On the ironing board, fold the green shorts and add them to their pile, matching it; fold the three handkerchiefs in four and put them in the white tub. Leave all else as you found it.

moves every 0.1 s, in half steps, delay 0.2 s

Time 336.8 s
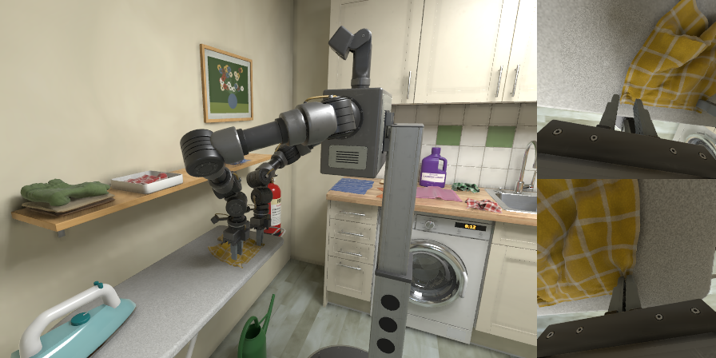C513 R489641534495599489543512590002e523546588 L470630490495599514544490589026e458525432

R500500500 L472480520503500505495
L444462539508500511489
L436460548509500513500
L440472547509500513491
L441480549509500513500
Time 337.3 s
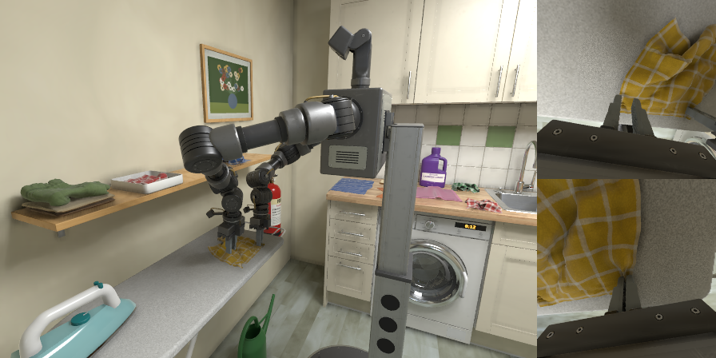C513 R489641534495599489543512590002e523546588 L461624496489598518545488589015e457521433

L444490549509502513490
L450500550506500513500e494500533
L452510553505498514500
L457518557502498513500
L461530559502498513500
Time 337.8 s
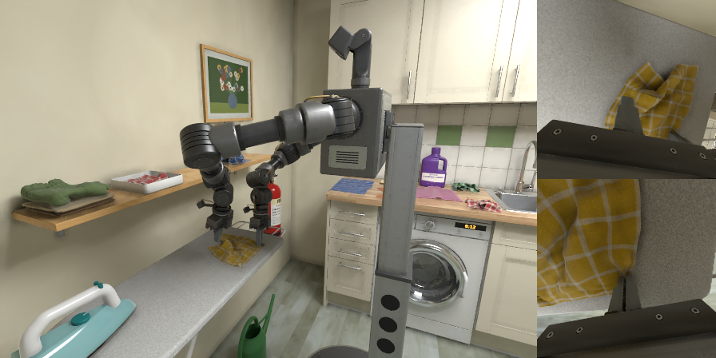C513 R489641534495599489543512590002e523546588 L446623509478594525546488588000e455521441

L465540561502498513500
L469546556502498513500
L481530538501500509500
hold
hold
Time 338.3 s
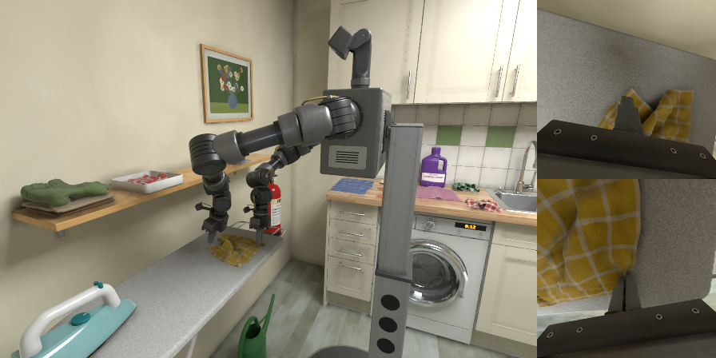C513 R489641534495599489543512590002e523546588 L437632524468591525546492588000e457530456

L502500496
hold
hold
L503512508498510504500
L505524514493518507500
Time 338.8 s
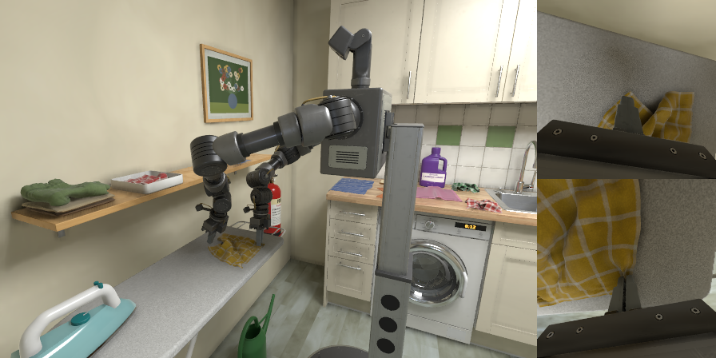C513 R489641534495599489543512590002e523546588 L437632524468591525546492588000e457530456

L506526513491522509500
L504522509493522507500
L502520506496514505500
L501518502
L500516500
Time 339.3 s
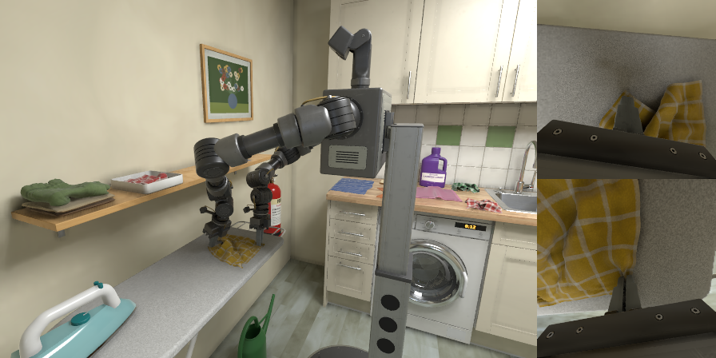C513 R489641534495599489543512590002e523546588 L438638526466591526561500579000e458533461

L499512498
L498506497501494502500
L494504495502488503500
L487504492501484504500
L481504487501484504500
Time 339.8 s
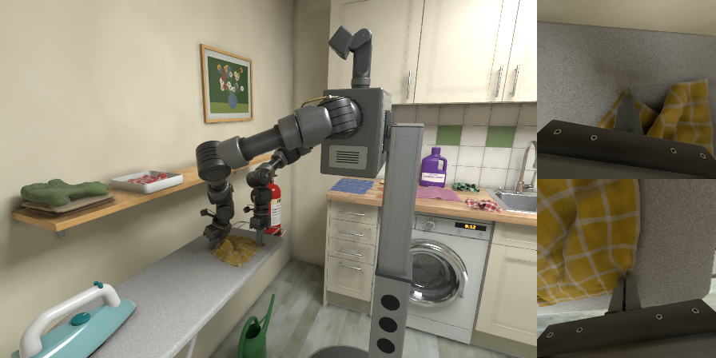C513 R490641534495599489543512590002e523546588 L438640526464590525558500582000e459535461

L476504483501484504500e500502500
L473504480502484503500
L471504479501484504500
L467504477501484504500
L467504477501484504500
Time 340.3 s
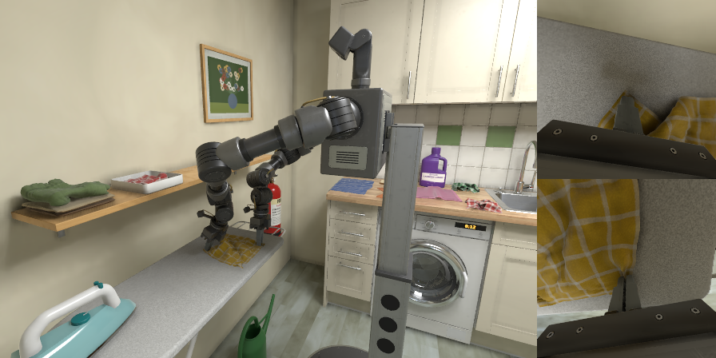C513 R489641534495599489543512590002e523546588 L432640522458588521545501589000e459536460

L467504477501484504500
L469504478501484504500
L471504479502484506500
L475504481502484506500
L477504485502484503500
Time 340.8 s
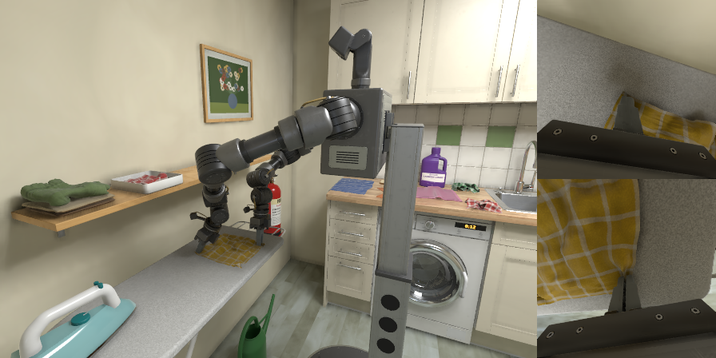C513 R489641534495599489543512590002e523546588 L425640517451586516532501595000e459537458

L482504488501484504500
L489504491501486504500
L494504495501490502500
hold
hold
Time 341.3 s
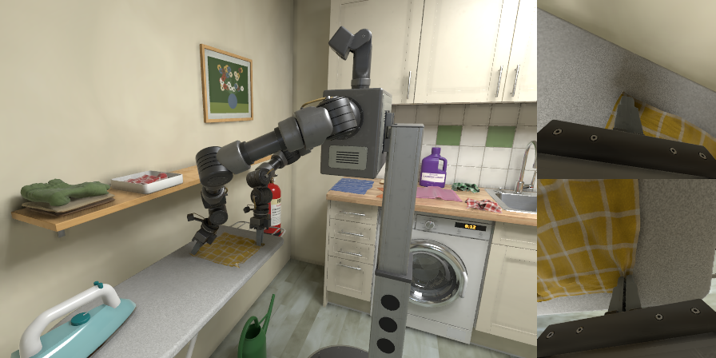C513 R489641534495599489543512590002e523546588 L421640515447584511521500598000e460539458

L498504497498500501500
hold
hold
L505484497499502498500
L514466492499504496512
L524456488497506490500
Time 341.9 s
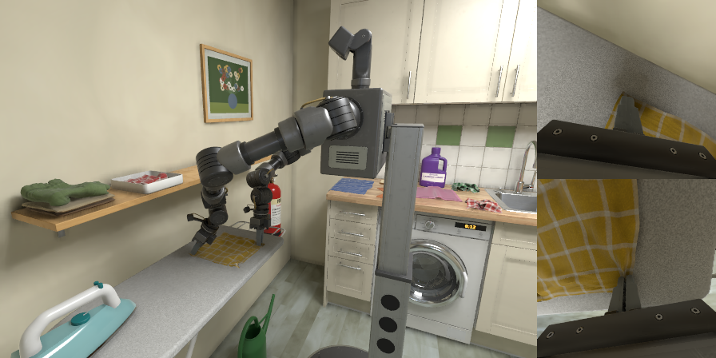C513 R489641534495599489543512590002e523546588 L422639514447584511521500598000e460538457

L533460481494506485500
L545464478495508482500e488462476
L554466476495508482505
L561470472495508482500
L564474469495508482505
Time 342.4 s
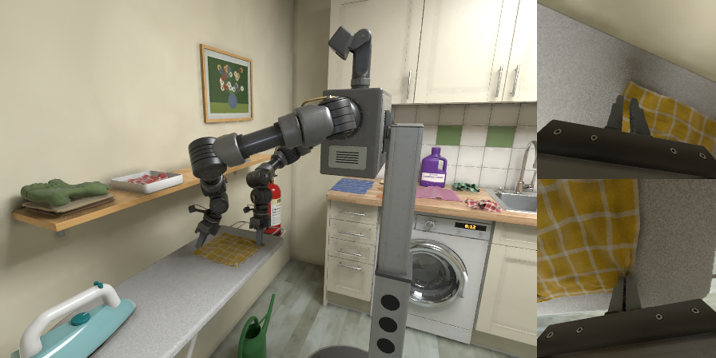C513 R489641534495599489543512590002e523546588 L432628510459591511527501596017e456529450

L561480469495508482500
L560488470493508480503
L558498471493506480500
L555502474493506483503
L553508475494508485500
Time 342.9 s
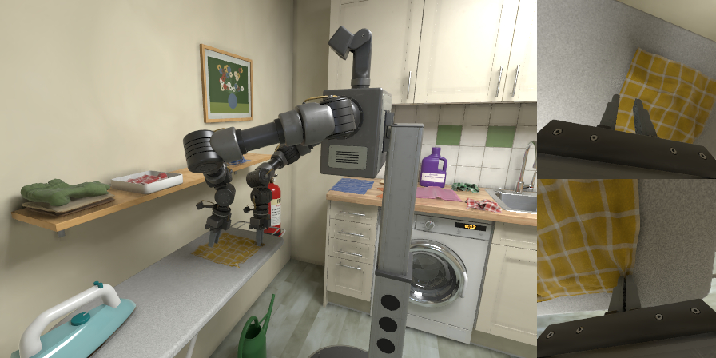C513 R489641534495599489543512590002e523546588 L448624502476597509534500594025e456525443

L553512475494508485503e502502499
L554518476493506483500
L553520477492506486503
L553528477492508486500
L548530478494508485500
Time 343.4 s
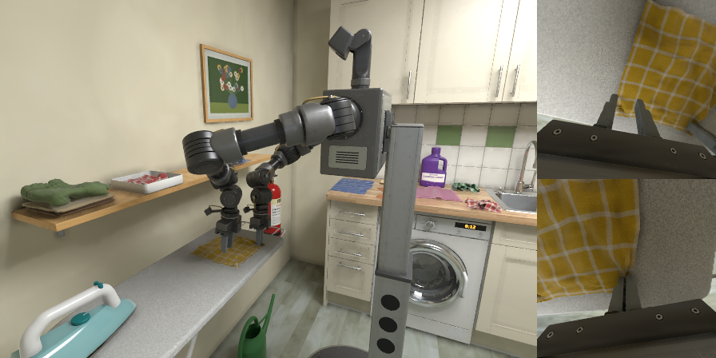C513 R489641534495599489543512590002e523546588 L463628495490599504540500592034e456527442

L530520486
hold
hold
hold
hold
hold
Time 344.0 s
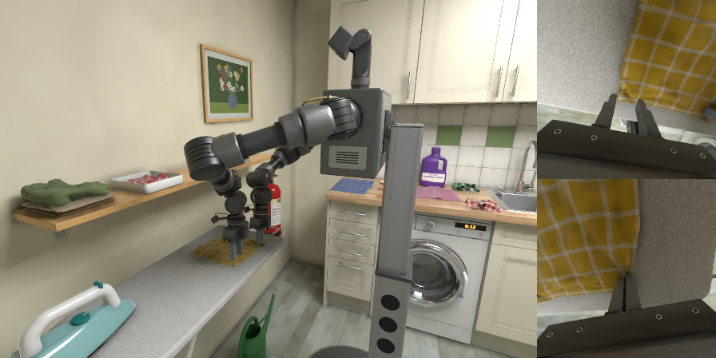C513 R489641534495599489543512590002e523546588 L469632492497600502543500590034e457530441

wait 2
L498514501
L497530502500500500497
L498534501
L500530500
L501522502
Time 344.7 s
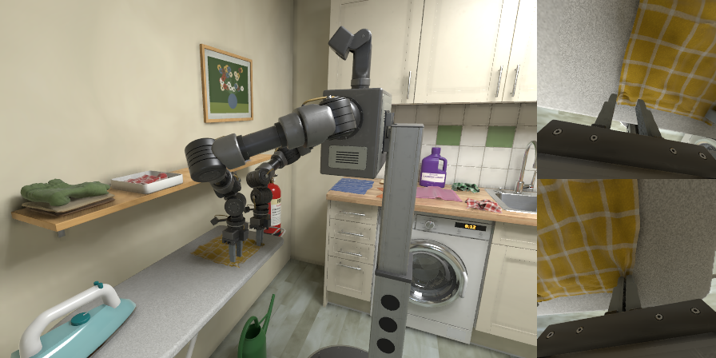C513 R489641534495599489543512590002e523546588 L469636493497600502543500590031e458533442

L500518500
L500512500
L500508500
hold
L500504500500500500496
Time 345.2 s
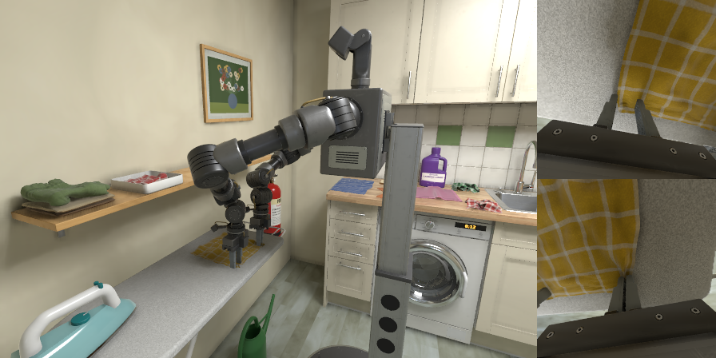C513 R489641534495599489543512590002e523546588 L469641493497600502543500590031e459536443

hold
L500504500
hold
L500504500498500501496
hold
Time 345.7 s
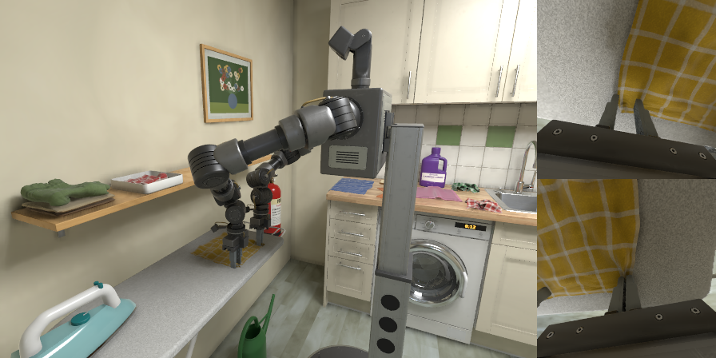C513 R489641534495599489543512590002e523546588 L469641493497600502543500590027e459536443

L501504502500500500496
hold
L501504502500500500496
L502504503
L503504505498500501496
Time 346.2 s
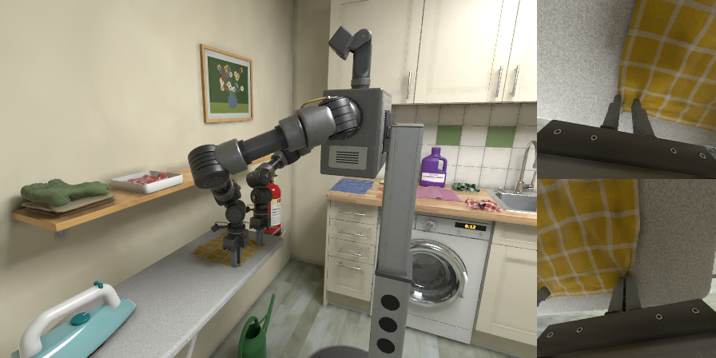C513 R489641534495599489543512590002e523546588 L469641493497600502543499590016e459536443

L505504507
L503504505499500498494
L506504508499500498494
L507504510500500500500
hold
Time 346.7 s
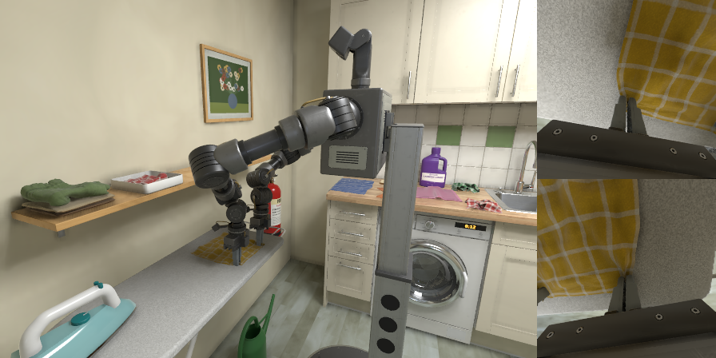C513 R489641534495599489543512590002e523546588 L469641495497600501543500590005e459536445

hold
hold
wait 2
R498484501506500501500 L502486503503500498500
R496466501510500503500 L501466502506500498500
R496456498511500502500 L499454498507500500495e492466474
